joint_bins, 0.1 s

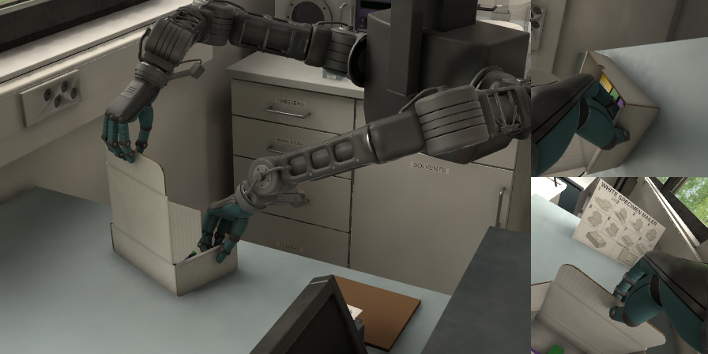R joints 108 38 -96 86 77 -65 42, 671 -156 268, 7 0 -100, 98 17 7, 5, tips 15 35 124, 21 55 126, 4 55 125, -12 57 121. L joints 107 18 -123 96 87 -22 -21, 557 -54 52, 47 4 -88, 7 99 8, 3, tips 15 -35 124, 21 -54 125, 4 -52 124, -13 -50 121. Torso joints 271. Base. Camera 1294 1048 859, -55 -71 -43, -79 62 -1

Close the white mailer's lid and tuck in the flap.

128 128 128 128 128 128 128 0 128 129 128 128 128 128 128 128 128 128 127 128 128 128 128 128 128 128 128 0 128 128 128 128 127 128 128 128 128 128 127 128 128 128 128 128
